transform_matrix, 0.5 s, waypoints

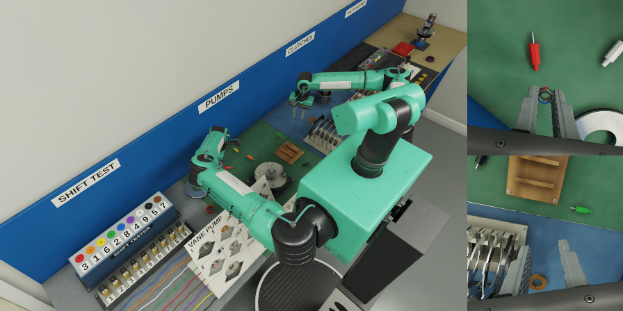R 558 -437 200, 0 0 -100, 92 40 0, 32. L 685 -13 67, 0 1 -100, -65 76 1, 16. Base. Camera -68 572 1273, 47 -42 -77, -69 -73 -2
right matrix: -0.400 0.917 -0.001 0.558 0.917 0.400 0.004 -0.437 0.004 0.000 -1.000 0.200; gripper: 0.032
left matrix: -0.758 -0.653 0.000 0.685 -0.653 0.758 0.007 -0.013 -0.004 0.005 -1.000 0.067; gripper: 0.016
base: 0.000 0.000 0.000

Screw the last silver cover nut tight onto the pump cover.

right matrix: -0.400 0.917 -0.001 0.558 0.917 0.400 0.004 -0.438 0.004 0.001 -1.000 0.200
left matrix: -0.163 -0.987 0.001 0.651 -0.987 0.163 0.007 -0.049 -0.007 0.000 -1.000 0.077; gripper: 0.000
